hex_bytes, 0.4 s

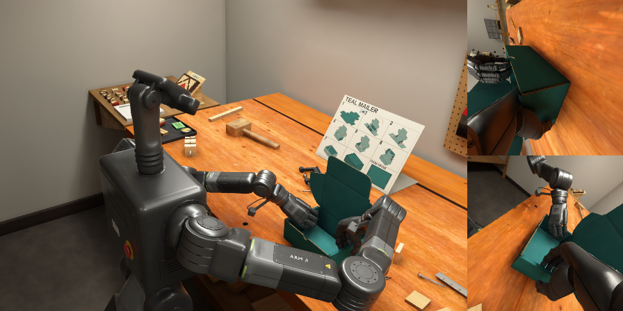R 339 854 1020, 0 100 0, -49 0 87, 26, tips 15 26 124, 21 68 125, 4 67 125, -12 68 122, -27 70 109. L 255 905 1225, 57 67 48, -51 -17 84, 6, tips 14 -37 124, 21 -58 125, 4 -57 124, -12 -55 121, -28 -56 109. Base. Camera 934, 0 46 89, 100 0 0

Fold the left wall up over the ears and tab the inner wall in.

800800800800800800BD58008008008008008008008008008008008008008008008037EC7FF800800800EEF7E58918288007C780F7FD7E38087FB7E98077FB7EE806800800800
